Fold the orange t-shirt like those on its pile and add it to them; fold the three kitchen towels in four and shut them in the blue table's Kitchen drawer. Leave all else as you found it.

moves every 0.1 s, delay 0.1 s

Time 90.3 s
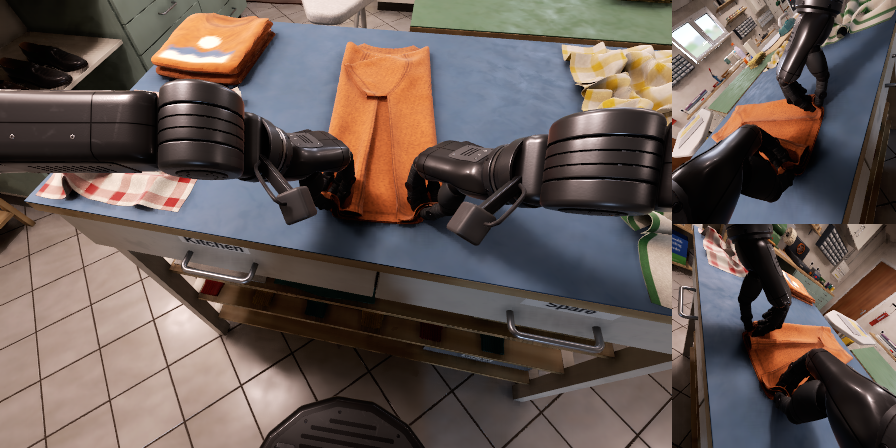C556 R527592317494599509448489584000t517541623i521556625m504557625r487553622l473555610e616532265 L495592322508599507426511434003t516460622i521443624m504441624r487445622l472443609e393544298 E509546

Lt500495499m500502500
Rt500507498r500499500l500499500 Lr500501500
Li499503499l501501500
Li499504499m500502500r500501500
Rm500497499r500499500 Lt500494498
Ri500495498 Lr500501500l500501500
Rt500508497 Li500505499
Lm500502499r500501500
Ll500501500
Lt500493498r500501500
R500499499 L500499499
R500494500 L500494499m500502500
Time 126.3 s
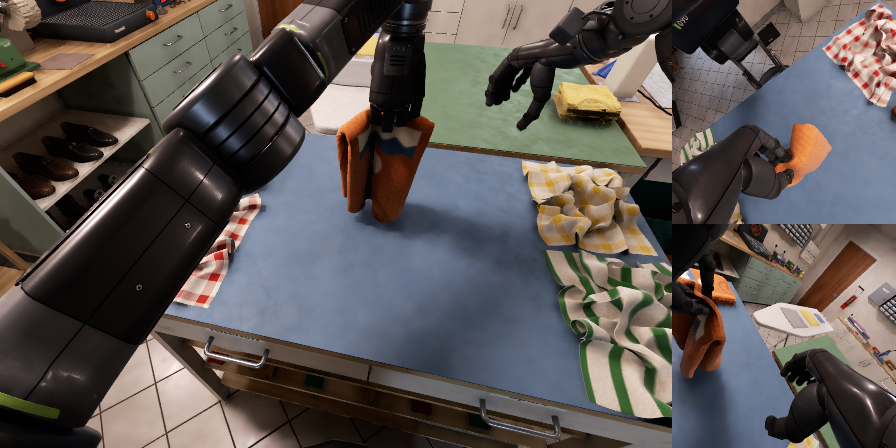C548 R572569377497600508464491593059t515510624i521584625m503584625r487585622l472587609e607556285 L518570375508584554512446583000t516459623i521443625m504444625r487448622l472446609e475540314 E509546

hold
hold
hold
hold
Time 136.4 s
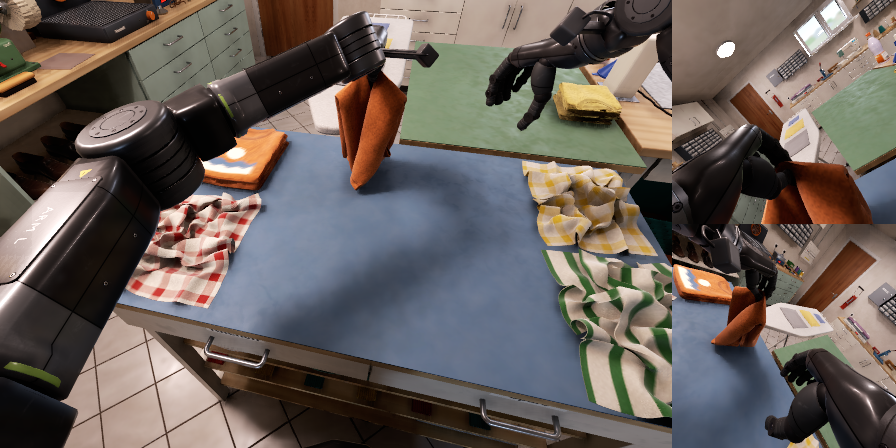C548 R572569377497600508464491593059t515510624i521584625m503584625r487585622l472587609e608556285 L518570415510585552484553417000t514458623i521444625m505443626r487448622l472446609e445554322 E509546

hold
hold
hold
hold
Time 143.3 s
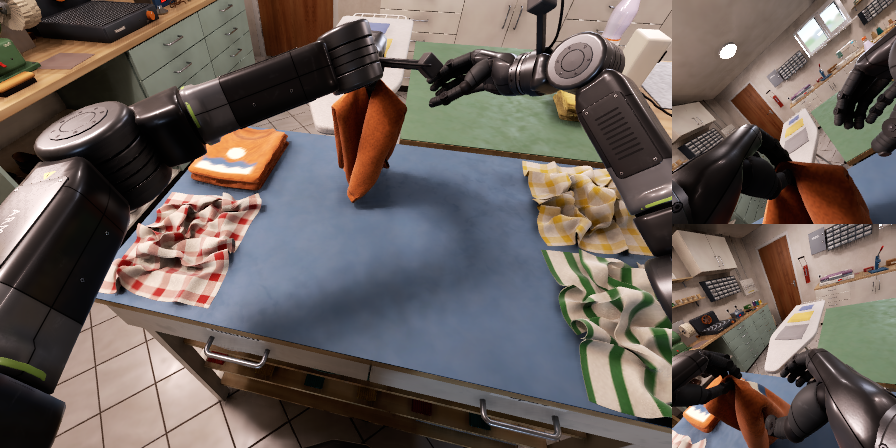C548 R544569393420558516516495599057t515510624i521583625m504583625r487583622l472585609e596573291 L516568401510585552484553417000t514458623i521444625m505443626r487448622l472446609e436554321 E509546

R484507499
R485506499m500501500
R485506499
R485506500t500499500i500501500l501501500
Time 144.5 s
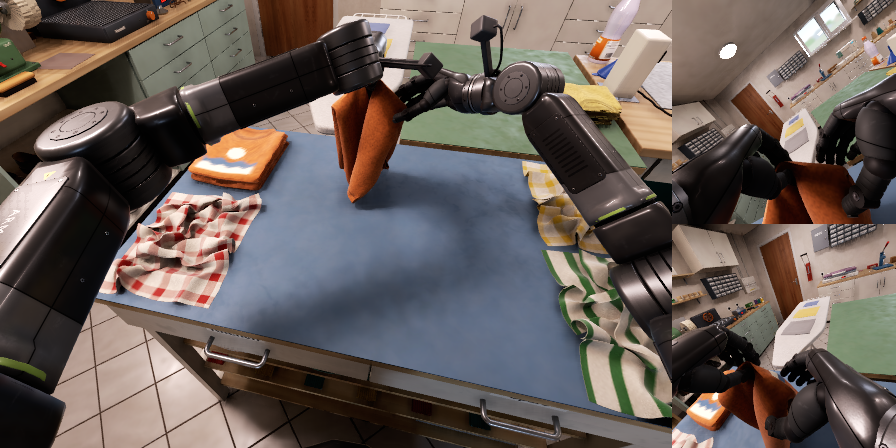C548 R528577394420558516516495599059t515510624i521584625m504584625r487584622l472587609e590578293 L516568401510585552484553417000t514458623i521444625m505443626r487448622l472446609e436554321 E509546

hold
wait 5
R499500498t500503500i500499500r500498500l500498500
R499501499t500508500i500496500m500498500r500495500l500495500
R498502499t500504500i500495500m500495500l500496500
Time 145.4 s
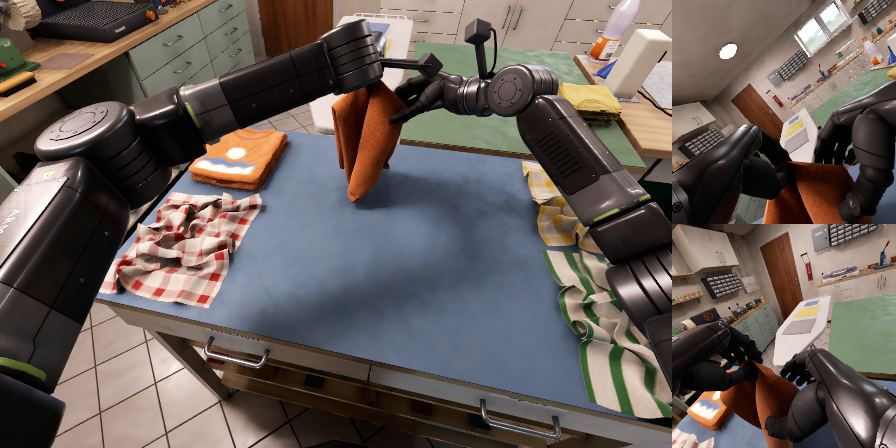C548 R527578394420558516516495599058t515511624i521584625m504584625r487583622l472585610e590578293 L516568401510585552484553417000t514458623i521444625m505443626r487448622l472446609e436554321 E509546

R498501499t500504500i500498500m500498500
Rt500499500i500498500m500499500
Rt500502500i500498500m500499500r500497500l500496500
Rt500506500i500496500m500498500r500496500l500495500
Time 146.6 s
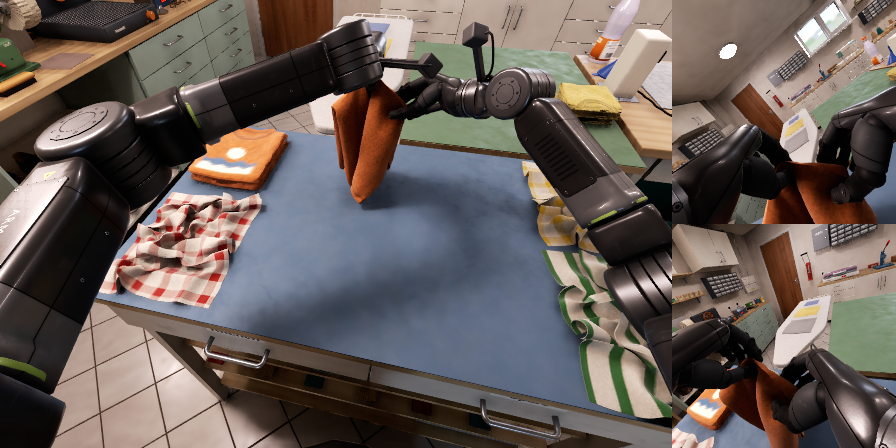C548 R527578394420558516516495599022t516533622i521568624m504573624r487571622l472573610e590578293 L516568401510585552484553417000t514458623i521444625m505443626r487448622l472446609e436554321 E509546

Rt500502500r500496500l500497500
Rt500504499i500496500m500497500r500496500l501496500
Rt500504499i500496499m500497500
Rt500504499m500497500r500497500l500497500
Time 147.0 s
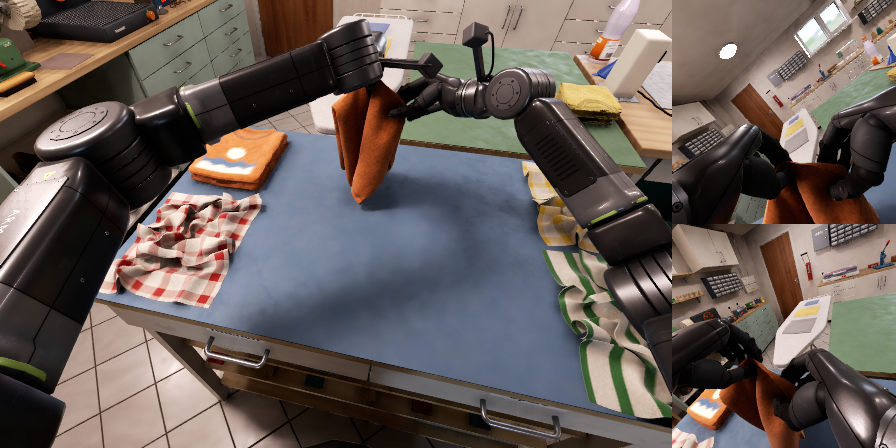C548 R527578394420558516516495599016t516536622i521564624m504569624r487566622l472568610e590578293 L516568401510585552484553417000t514458623i521444625m505443626r487448622l472446609e436554321 E509546

Rt500504500i500497500m500497500l500498500
Rt500504500i500497500r500498500l500498500
Ri500497500m500497500r500498500l500498500
Rt500504499i500496499m500497500r500497500l500497500
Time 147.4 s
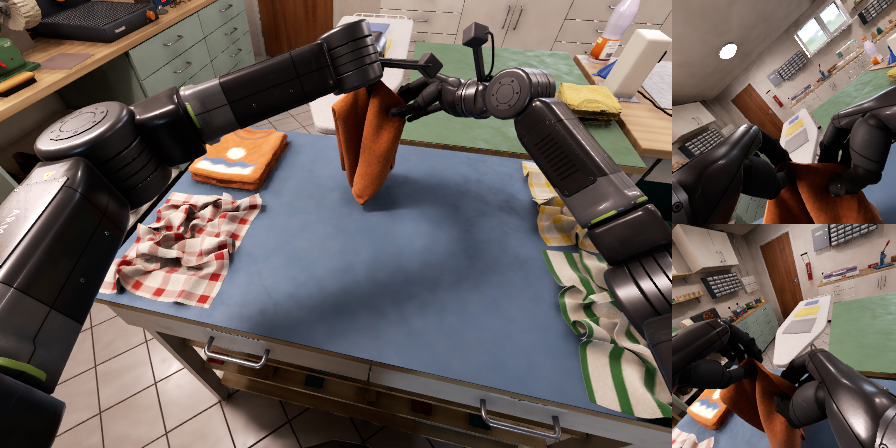C548 R527578394420558516516495599008t516540622i521561624m504566624r487563622l473565610e590578293 L516568401510585552484553417000t514458623i521444625m505443626r487448622l472446609e436554321 E509546

Rt500504499i500496499m500497500r500497500l500497500
Rt500504499m500497500r500497500l500497500
Rt500504499i499496500
Ri499496499m500498499r500498499l500498500
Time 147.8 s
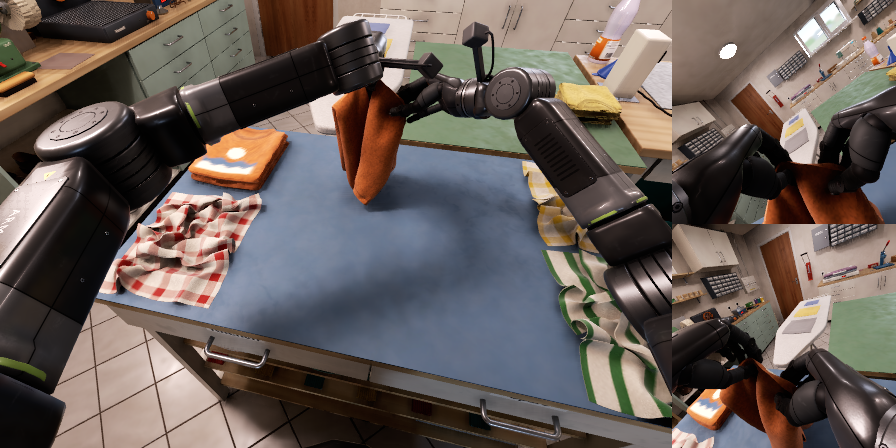C548 R527578394420558516516495599005t516541622i521560624m504562625r487560622l472561610e590578293 L516568401510585552484553417000t514458623i521444625m505443626r487448622l472446609e436554321 E509546

Rt500505498i499495499m500498499r500498499
Rt501506498m500497499r500497500l500498500
Ri500495499r500498500
hold
hold
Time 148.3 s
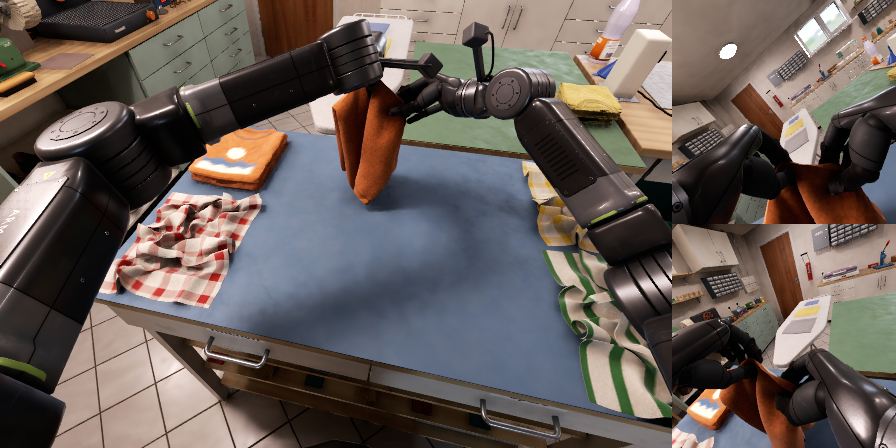C548 R527578394420558516516495599003t516541622i521559625m504561624r487557622l472559610e590578293 L516568401510585552484553417000t514458623i521444625m505443626r487448622l472446609e436554321 E509546

Ri500495498l500499500
Rr500499500
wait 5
R501496499502499497500
R503493500503497493500
R505490500504497491500
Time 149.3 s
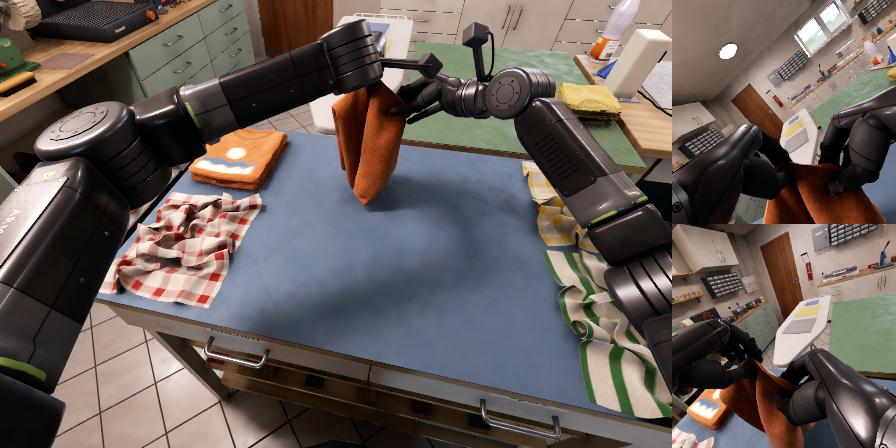C548 R527578394421559516515493599003t516541622i521559624m504561624r487557622l472558610e590577293 L516568401510585552484553417000t514458623i521444625m505443626r487448622l472446609e436554321 E509546

R504491500503497491500
R504491500504497491500
R503491500504497491500
R503491500504497491500
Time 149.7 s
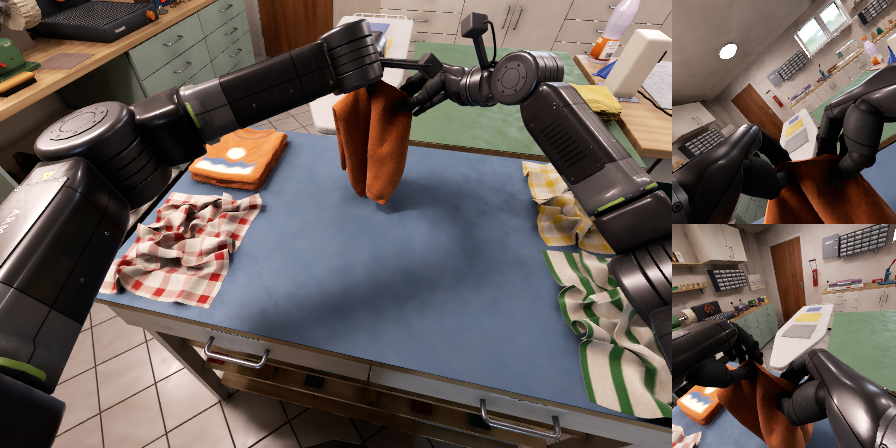C548 R530575395428568516510487599003t516541622i521559624m504561624r487557622l472558610e590573294 L516568401510585552484553417000t514458623i521444625m505443626r487448622l472446609e436554321 E509546

R502491500503498492500
R502491501504498492500
R501491501504498491500
R501491501504498491500
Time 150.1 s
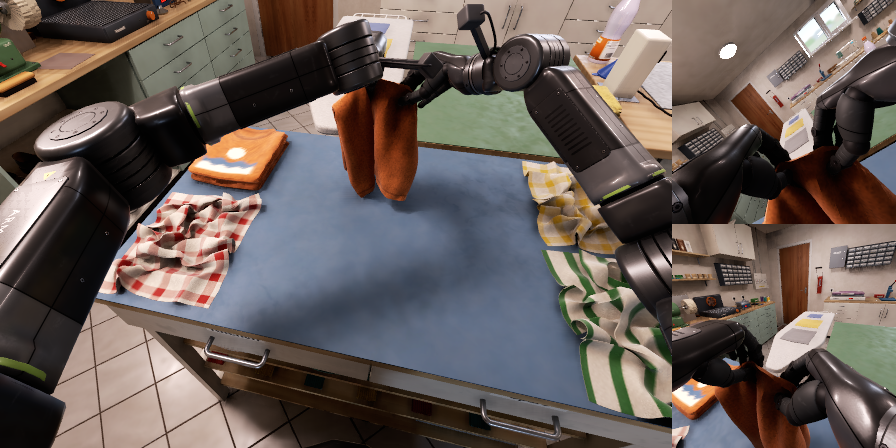C548 R531573396436575517505481598003t516541622i521559624m504560624r487557622l472558610e590569295 L516568401510585552484553417000t514458623i521444625m505443626r487448622l472446609e436554321 E509546

R500491500504498491500
R500491500504498491500
R500491500504498491500
R500491501504498491500
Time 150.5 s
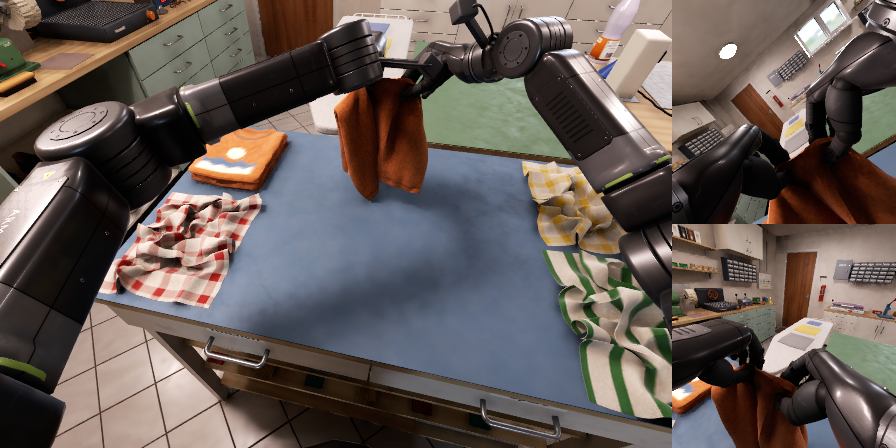C548 R531570396445581520499476597003t516541622i521559624m504560624r487557622l472558610e589566296 L516568401510585552484553417000t514458623i521444625m505443626r487448622l472446609e436554321 E509546

R500491500504498492500
R500494500503499494500
hold
hold
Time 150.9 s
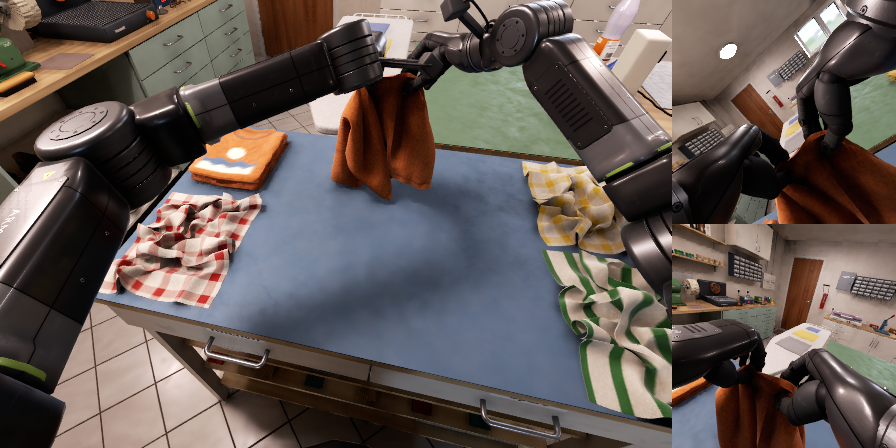C548 R532568397453585522495472596003t516541622i521559625m504560624r487557622l472558610e588563297 L516568401510585552484553417000t514458623i521444625m505443626r487448622l472446609e436554321 E509546

hold
hold
R500498498
hold
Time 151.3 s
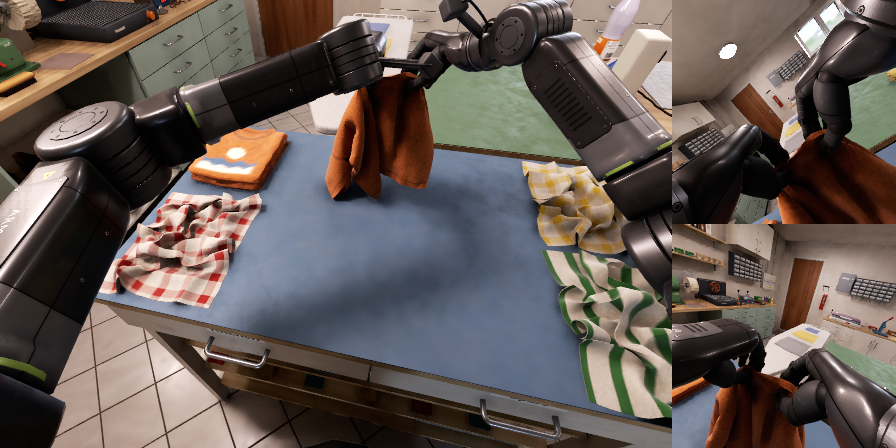C548 R532568397453585522495472596003t516541622i521559625m504560624r487557622l472558610e588563297 L516568401510585552484553417000t514458623i521444625m505443626r487448622l472446609e436554321 E509546

hold
hold
hold
hold
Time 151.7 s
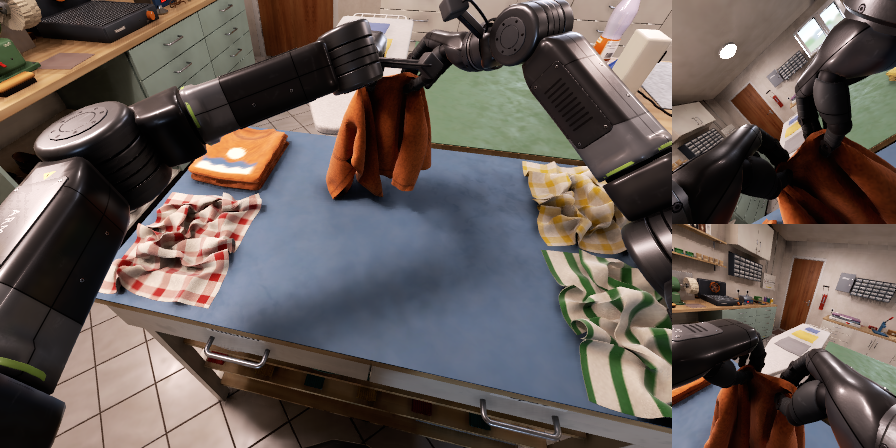C548 R532568397453585522495472596003t516541622i521559625m504560624r487557622l472558610e588563297 L516568401510585552484553417000t514458623i521444625m505443626r487448622l472446609e436554321 E509546

hold
hold
hold
hold
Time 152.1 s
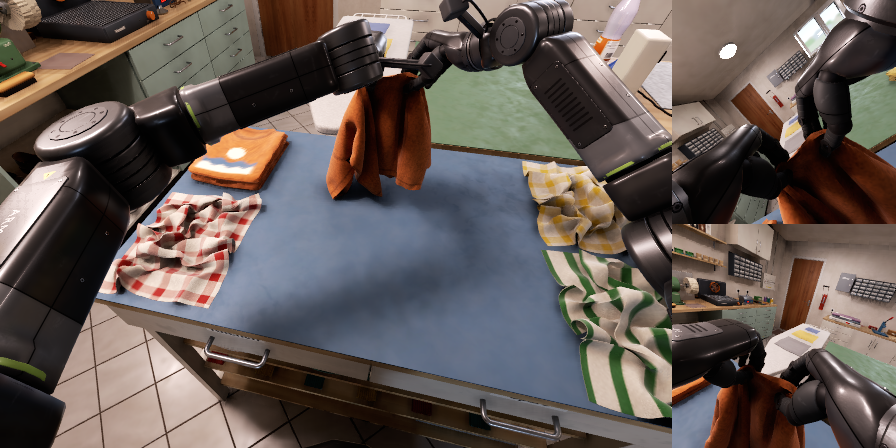C548 R532568397453585522495472596003t516541622i521559625m504560624r487557622l472558610e588563297 L516568401510585552484553417000t514458623i521444625m505443626r487448622l472446609e436554321 E509546

hold
hold
hold
hold
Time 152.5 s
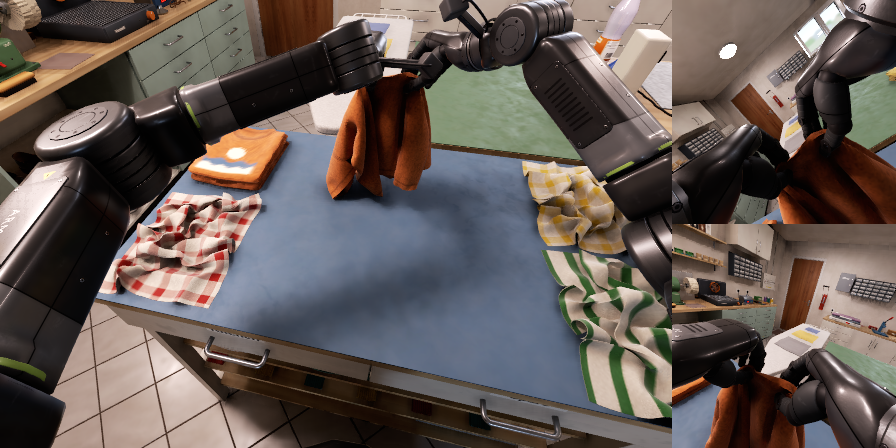C548 R532568397453585522495472596003t516541622i521559625m504560624r487557622l472558610e588563297 L516568401510585552484553417000t514458623i521444625m505443626r487448622l472446609e436554321 E509546

hold
hold
hold
hold
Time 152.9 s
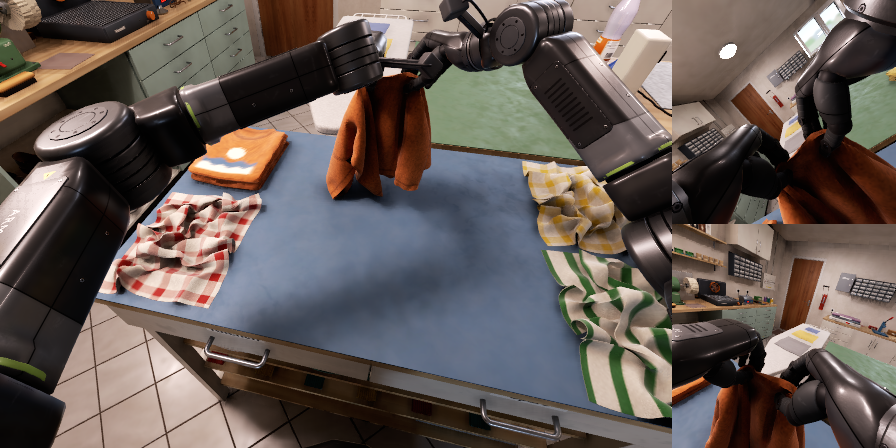C548 R532568397453585522495472596003t516541622i521559625m504560624r487557622l472558610e588563297 L516568401510585552484553417000t514458623i521444625m505443626r487448622l472446609e436554321 E509546

hold
R501503497 L501503497
R503507495500499500500e506503497 L502507495
R504511493 L504511493
R504510492500499500500 L504511492
R503511491500499500500 L504512491e501505500
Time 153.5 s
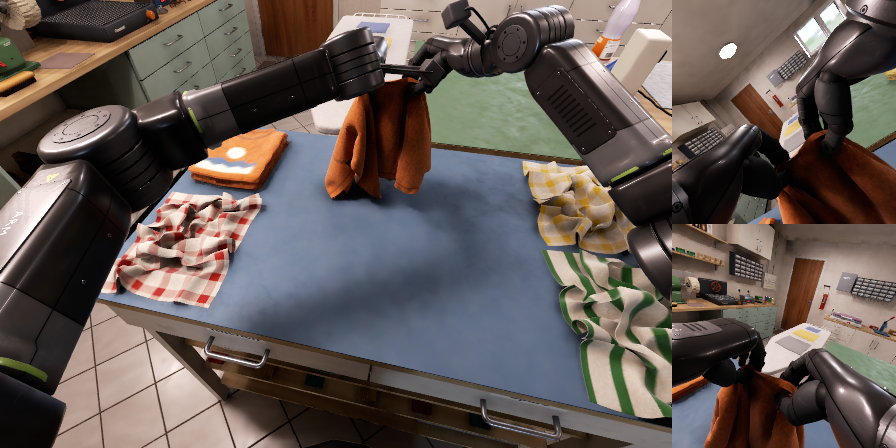C548 R533571396452585522494472596003t516541622i521559625m504560624r487557622l472558610e591565295 L517571400510585552484553417000t514458623i521444625m505443626r487448622l472446609e436556321 E509546

R504512491500498500500 L503512491e498505499
R503513491t500506498 L502513491e501506500
R504513490 L503513491e499508499
R503513489500499500500 L503514490e499508499
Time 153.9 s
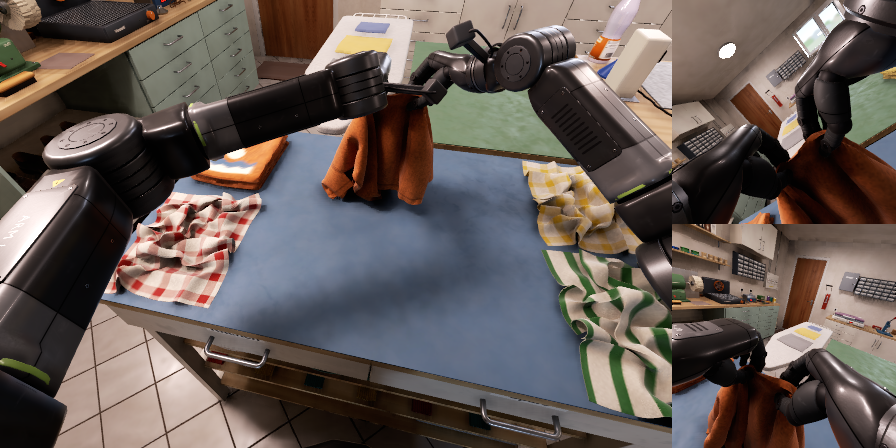C548 R535576393452585521493472596003t516541622i521559625m504560624r487557622l472558610e594569293 L518577397510585552484553417000t514458623i521444625m505443626r487448622l472446609e436558321 E509546

R504514489500498500500 L503515489
R504516488500498499500 L503516488500501500500
R503516487500498499500 L503517487
R503517486 L503517486
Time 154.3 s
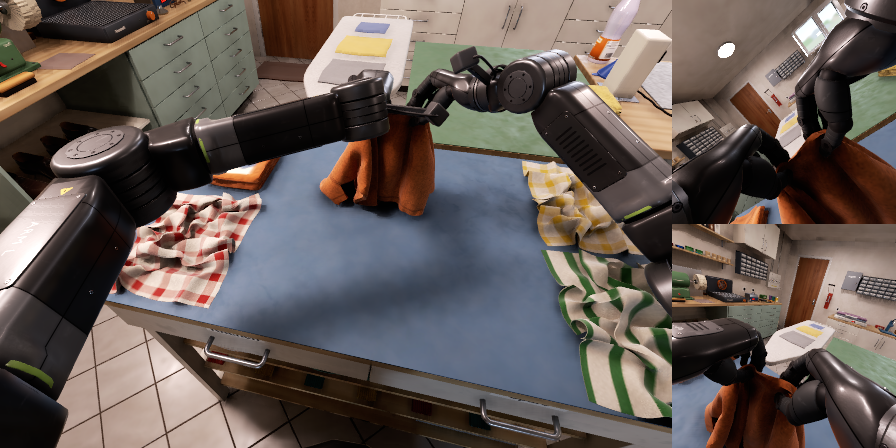C548 R536583389452585520490472596003t516541622i521559625m504560624r487557622l472558610e598574289 L520583393510585552483553417000t514458623i521444625m505443626r487448622l472446609e435562321 E509546

R503517485500498500500 L503518485500501500500
R503518484500498499500 L503518485
R502518484 L502519484500501500500
R502518484500499499500 L502518484e498509498
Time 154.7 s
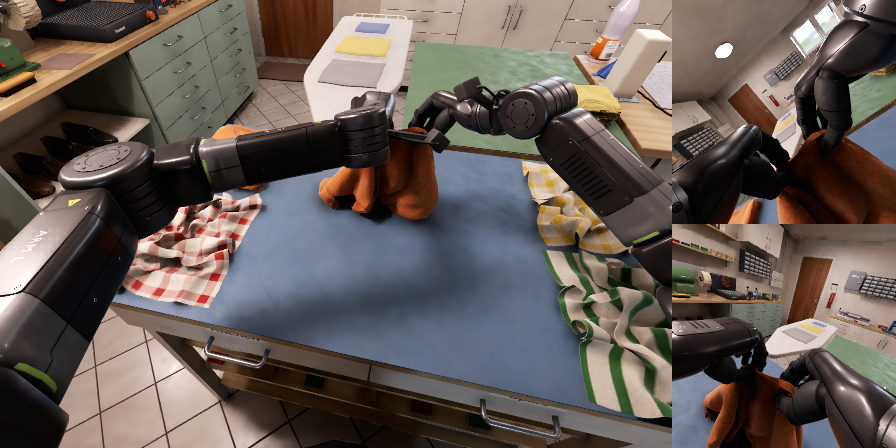C548 R537590383453586519488472595003t516541622i521559625m504560624r487557622l472558610e602578285 L521590387511585552482553417000t514458623i521444625m505443626r487448622l472446609e434567320 E509546

R502518484500498499500 L502518484500501500500
R503517484 L502517485
R502516485500498499500 L501517485500501500500
R502515486 L501515486
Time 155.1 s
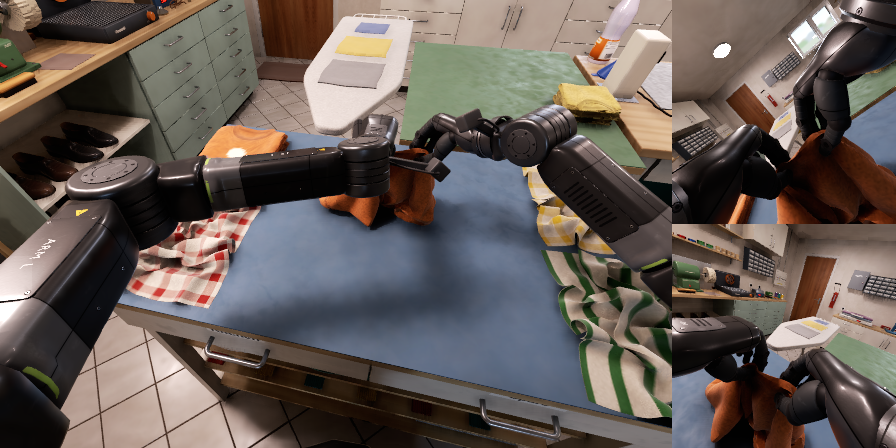C548 R538597378453586518486472595003t516541622i521559625m504560624r487557622l472558610e606582280 L522598382512585552481553417000t514458623i521444625m505443626r487448622l472446609e434571320 E509546

R501514486500498499500 L501514486499501500500
R501514486 L502514486
R501513485500499498500 L501514486499501500500
R501513486500499498500 L501514486499501500500e500506499
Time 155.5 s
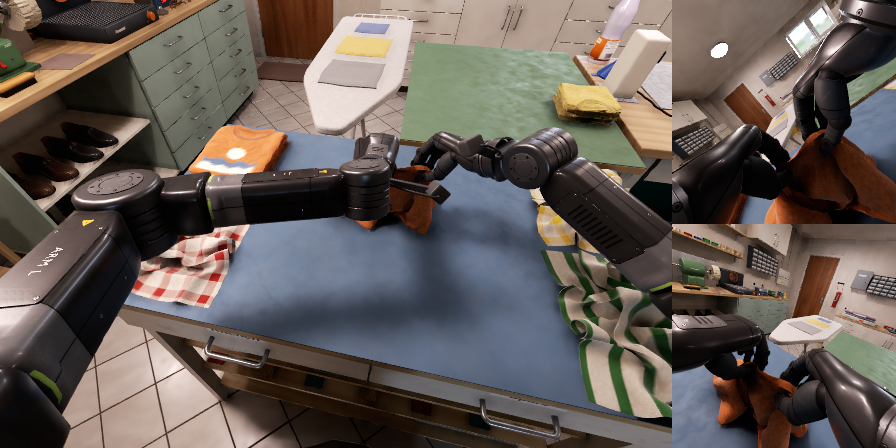C548 R539604372454587518484472595003t516541622i521559625m504560624r487557622l472558610e608585276 L523604377512585551481552417000t514458623i521444625m505443626r487448622l472446609e433575319 E509546

R501512486501498498500 L501513486
R501513486 L501513486499501501500
R501512486500499498500 L501513486
R500512486500499498500 L500512486499501500500
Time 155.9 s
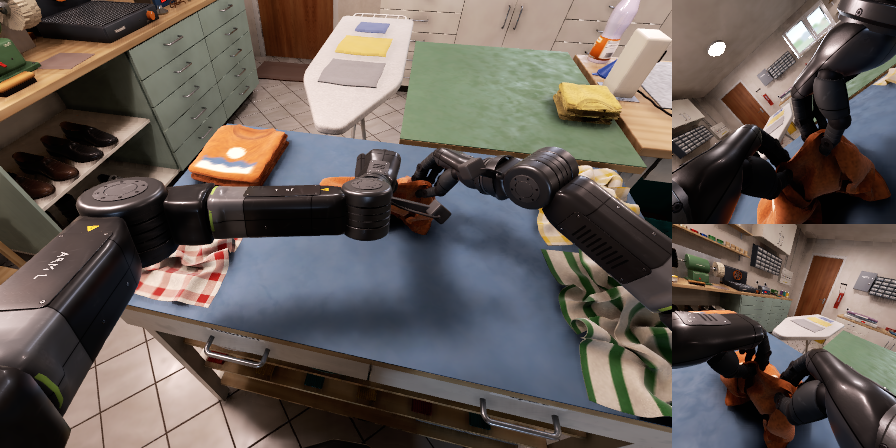C548 R540609367456588518482472594003t516541622i521559625m504560624r487557622l472558610e611587272 L524609371512586549479551417000t514458623i521444625m505443626r487448622l472446609e433577318 E509546

R500512486500498498500e506501491 L500512486
R500512485e507501490 L500512487499501500500
R500510487500499499500 L500510488
R499506491500499499500 L500507491
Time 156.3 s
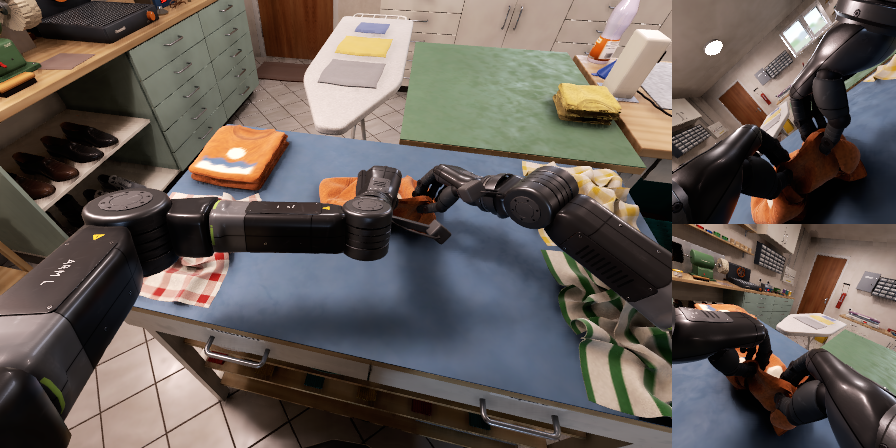C548 R541614362457589517479472594003t516541622i521559625m504560624r487557622l472558610e613589268 L525614366513587548478550416000t514458623i521444625m505443626r487448622l472446609e433580317 E509546

hold
L499499499
R499499499
hold
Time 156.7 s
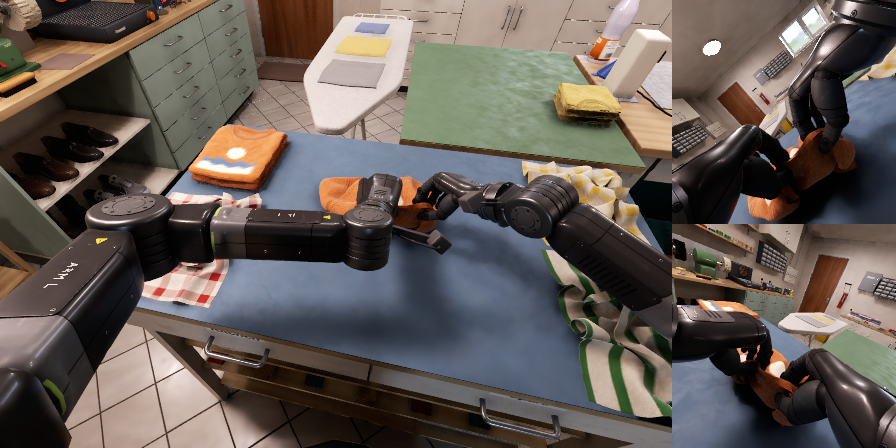C548 R540615361458589516479473594003t516541622i521559625m504560624r487557622l472558610e613589268 L525616365513587548478550416000t514458623i521444625m505443626r487448622l472446609e433581317 E509546

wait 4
R498502493501499499500 L498502492499500500500
R497504486 L498504486499501500500
R497506481501498499500 L498506481e497503499
R497504481500498499500 L498505481499502500500
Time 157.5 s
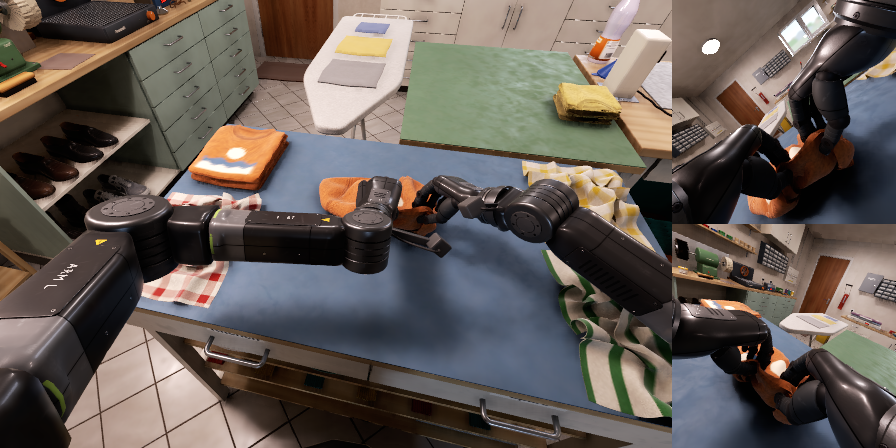C548 R540617357458589517477472593003t516541622i521559625m504560624r487557622l472558610e615590265 L524617362513587547477549416000t514458623i521444625m505443626r487448622l472446609e432582316 E509546

R498506481500497499500 L497506481
R497505482500497499500 L497506482498501501500
R497505482500498499500 L497506483498501501500
R497504482500498498500 L497504483
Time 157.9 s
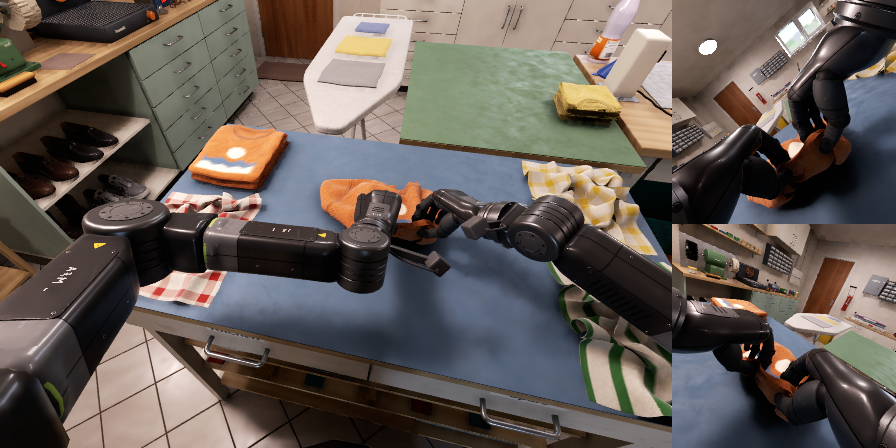C548 R539619351459590516474472592003t516541622i521559625m504560624r487557622l472558610e617590261 L524619355513588546476547415000t514458623i521444625m505443626r487448622l472446609e431584316 E509546

R497504482500498498500 L497504483498501500500
R497504483499497498500 L497505483498502501500
R497505483 L497505483498502501500e498500499
R496504484499498499500 L496504484498501501500
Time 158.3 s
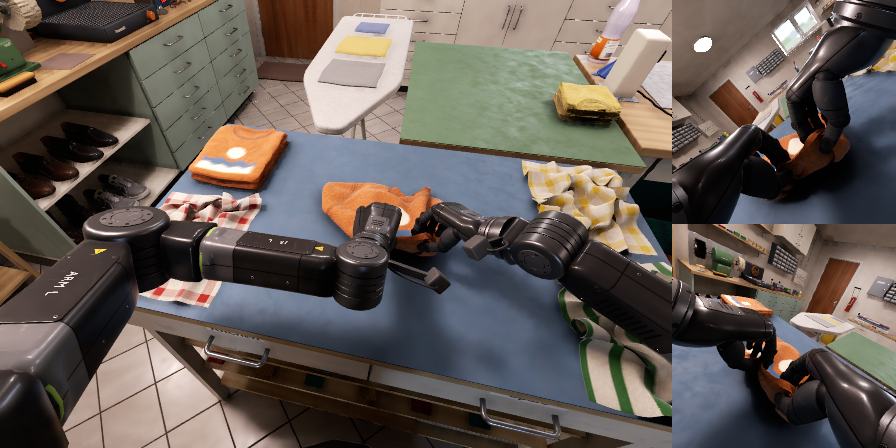C548 R539621344461591514471473592003t516541622i521559625m504560624r487557622l472558610e619590258 L523621348514589543473545415000t514458623i521444625m505443626r487448622l472446609e430585315 E509546

R496504484499498498500 L497503484497501501500
R496504484499497498500 L496504484497501501500
R496503484499497498500 L497503484497501501500
R496502485 L496502485498501500500
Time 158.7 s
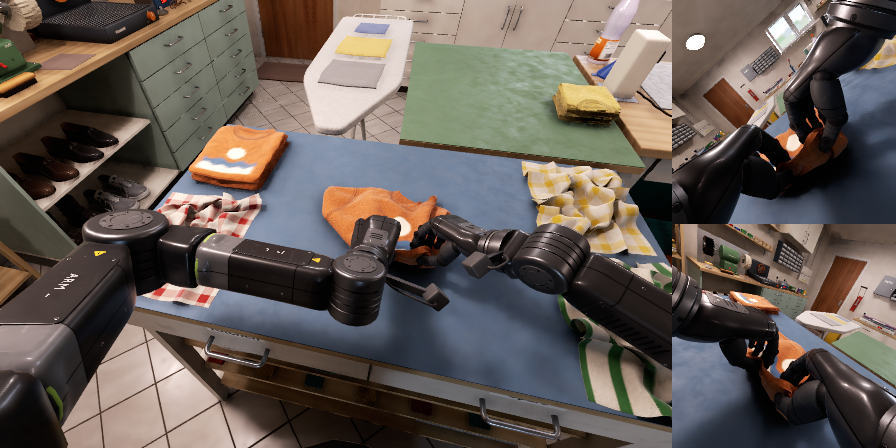C548 R538623338462592512467475591003t516541622i521559625m504560624r487557622l472558610e620590255 L522624342513591540472542414000t514458623i521444625m505443626r487448622l472446609e429586314 E509546

R497501489500499499500 L498501490
R499500495
hold
hold
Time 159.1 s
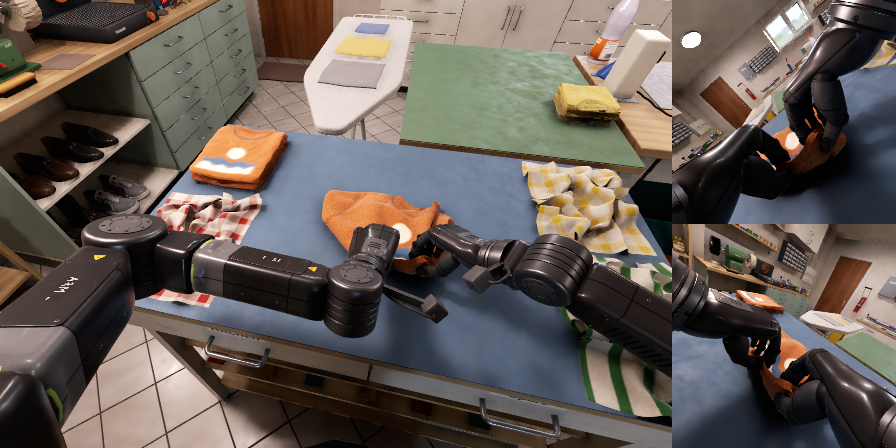C548 R537624335463592511466475591003t516541622i521559625m504560624r487557622l472558610e621591254 L521624339513591538471541413000t514458623i521444625m505443626r487448622l472446609e429587314 E509546

L499499499
Lt502491497i499507498
L499499499499500501500t501497499i500503499m500502499r500497500l500497500
R499499499500500499500t500505499i500495499l500501500 Lt501507501i500497500m500497500r500493499l500493500
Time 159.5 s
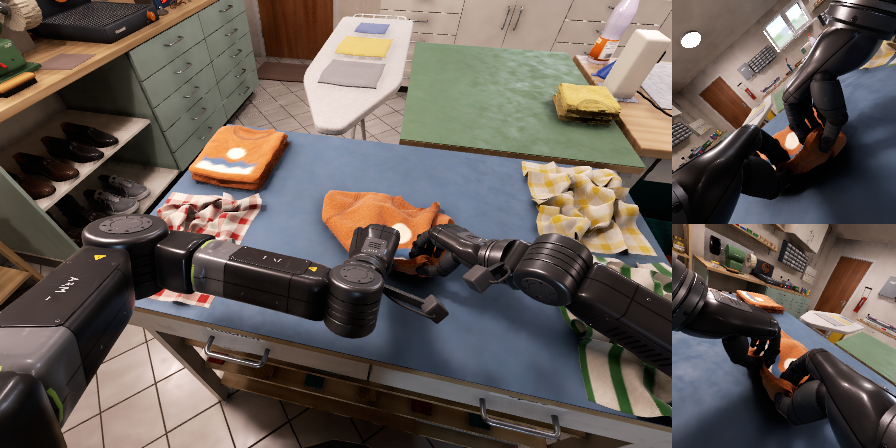C548 R537624335463592511466476591003t516541622i521559625m504560624r487556622l472558610e621591254 L521624339513592538471540413000t514459623i521444625m504443626r487448622l472446609e429587314 E509546

Rt499499501i500498500m500500501r500503500l500503500 Lt501509501i500495500m499495500r500490500
R499499499501500499500t499489502i500505501m500505501r500509500l500509500 L499499499499500500500t501509501i500494500l500492500
R499498499501500499500t499487502i500507501m500506501l500509500 Lt500509501i500493500m500494500r500492500l500493500
Rt499489501i500506500m500504500r500506500 L499499499499500500500t500505500i500496500l500494500
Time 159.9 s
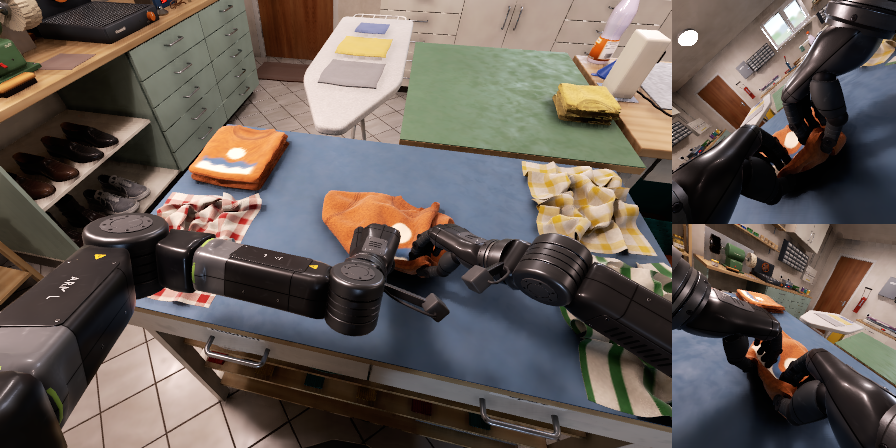C548 R537624335464593512466475591016t516533624i521563626m504564625r487564622l472566610e621591254 L521624339512592537470539413016t515469624i521438625m504438625r487438622l472436609e429587314 E509546

R499498499500500499500t499490500i500508500m500506500r500507500l500507500 L499499499499500500500t500506500i500494500m500493500r500493500l500492500
R499499498500500498500t500496500i500503500m500502500r500504500l500503500 Lt500503500i500497500m500496500r500496500l500495500
Rt500493500i500507500m500507500r500508500l500508500 L499498499499500500500t500507500i500493500m500493500r500493500l500493500
R499498498501501498500t500497500i500503500m500503500r500503500l501503500 L498497498t500504500i500496500m500497500r500497500l500497500
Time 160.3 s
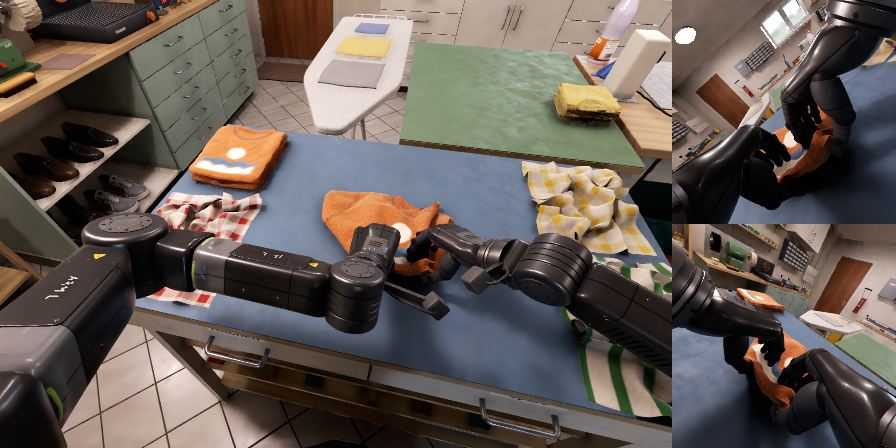C548 R537624335466593512465476591030t515524624i521569626m504569625r487570622l472572610e620591254 L521624339512593535470537412028t515475624i521432625m504431625r487431622l472429609e429587314 E509546

R501495498501501498500t500494500i500505500m500506500r500505500l501505499 L497494496499501500500t500505500i500495500m500496500r500496500l500495500
R503491496500501496500t500497500m500503500 L494491494t500503500i500497500m500497500r500497500
R505486494500501496500t500497500i500503500m500503500r500503500l500503500 L492486493499502501500t500503500i500497500l500497500e493490503
R506482492500501496500t500498500i500502500l500502500 L490482493t500503500i500497500m500497500r500497500l500497500e491487504
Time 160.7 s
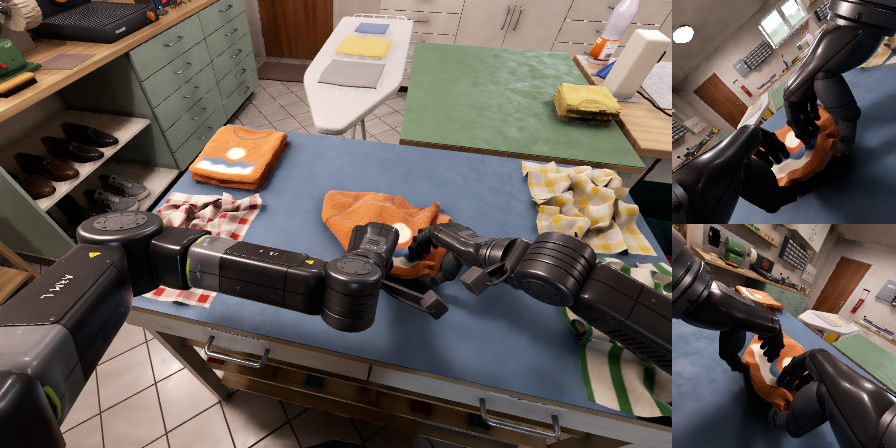C548 R539621334470595513466477591040t515519624i521574626m504575625r487575622l473577609e621589254 L520622337512593534469536412038t515479624i521427625m504426625r487426622l472424609e427585315 E509546

R508480491500501496500 L488479493498501501500l500498500
R509479491500501496500t500498500i500501500m500501500r500501500l500501500 L488479494498501500500t500503500i500498500m500498500r500498500l500498500
R510480492500501496500 L488479497t500502500
R511481494500501496500i500501500m500501500r500501500l500501500 L488481500498502501500m500499500r500499500l500499500
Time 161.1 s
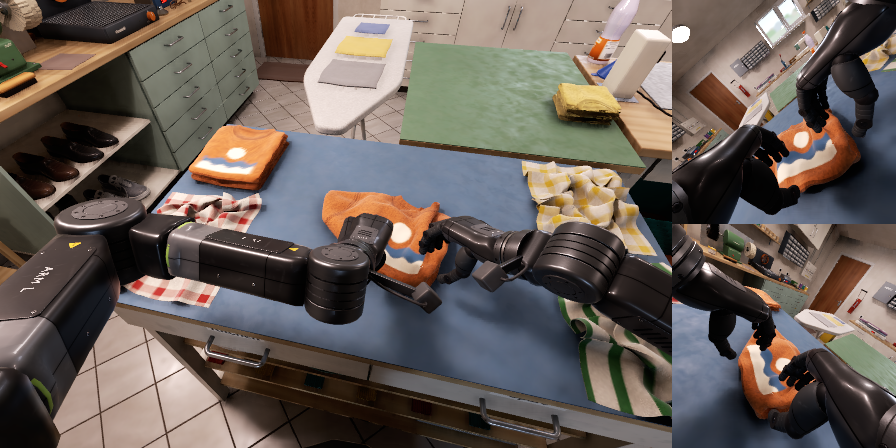C548 R542614331475596513466478591043t515517624i521576626m504576625r487576622l473579609e624585253 L515614335512594532467534412043t515482624i521424625m504424626r487424622l472422609e423580315 E509546

R512483495500501496500 L487483504497504502500
R514484498500502496500t500499500i500501500m500501500r500501500l500501500 L485484508496505502500t500501500i500499500m500499500r500499500l500499500
R516485501500502496500 L482485511496505502500
R519485505500502496500i500501500m500501500r500501500l500501500 L478484513496505502500i500499500m500499500r500499500l500499500e472479495
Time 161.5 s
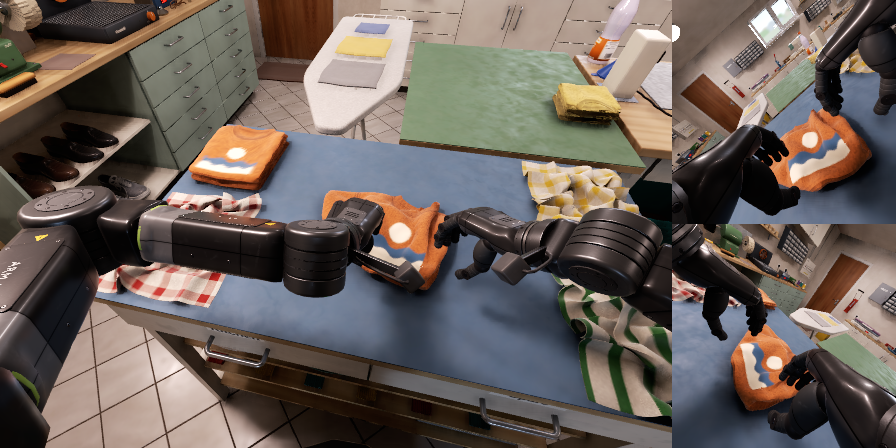C548 R548608330480597514467480592045t515517624i521577626m504577625r487577622l473579609e626580252 L510608338511596527462529412045t515483624i521423625m504423626r487423622l472421609e416575315 E509546

R521486508499502495500 L474485516496505502500
R524486512499503496500t500499500i500501500m500501500r500501500l500501500 L471485519496504501500t500501500i500499500m500499500r500499500l500499500
R525486514500503496500e504486500 L468486522496504501500
R528486517500503496500i500501500r500501500l500501500 L465486524496505502500i500499500l500499500
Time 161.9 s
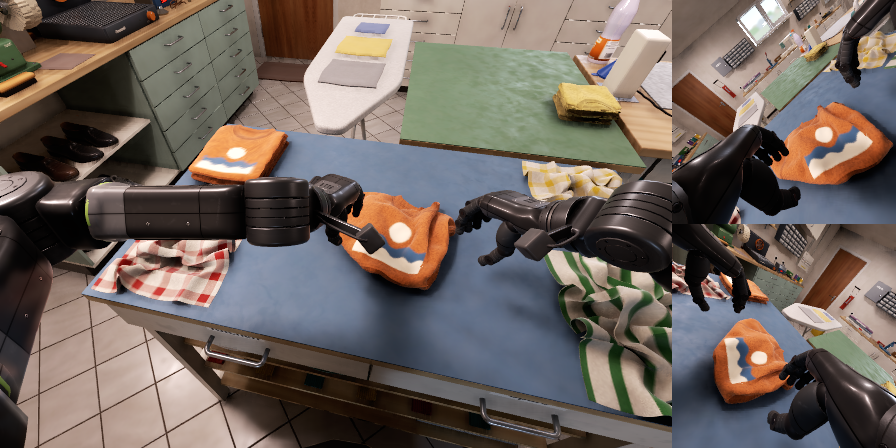C548 R558603334486598514469483593047t515516624i521578626m504578625r487578622l473580609e628575251 L500603345511597521456524414047t515484624i521422625m504422626r487422622l472420610e404568311 E509546

R530486518500502496500 L463485527497505502500
R532486520500502496500t500499500i500501500m500501500r501501500l500501500 L461487529496505502500t500501500i500499500m500499500r501499500l500499500
R534487522500502496500 L459487532496504502500
R536486525500503496500i500501500r500501500l500501500 L457487535496504502500t500501500i500499500r500498500l500499500e478484484
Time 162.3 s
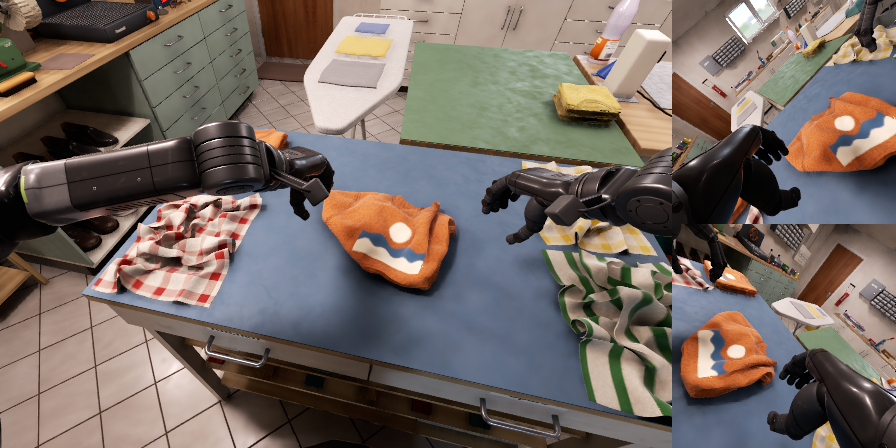C548 R571598342492599514471484594048t514515624i521578626m504579625r488579622l472581609e629572252 L485598356509598515449518416048t515485624i521422625m504421626r488421622l472419610e392562304 E509546

R537487526500503496500 L456487537497505502500r500499500
R530489521500502496500 L464490530498504501500
R517494511 L479494516
hold
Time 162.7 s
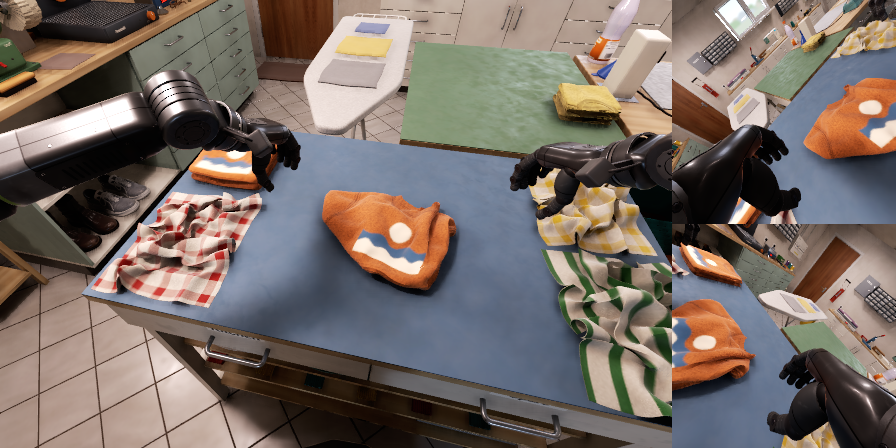C548 R583594350496599513473486595049t514515624i521579626m504579625r487579622l472582609e628570255 L471594367508599511445514418049t514485624i521421625m504421626r488420622l472418610e388558300 E509546

L500498499500500500500
hold
L500499499
hold
